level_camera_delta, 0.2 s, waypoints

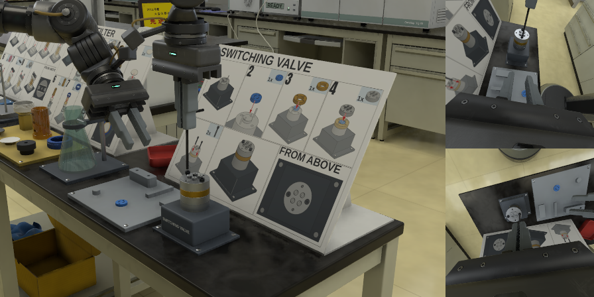R -56 232 831, 0 100 0, -68 0 73, 3. L -153 299 941, 48 62 -62, -79 0 -61, 24. Base. Camera 423, 0 32 95, 100 0 0

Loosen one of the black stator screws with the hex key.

R500502500500500500497 L500500500 B500500500
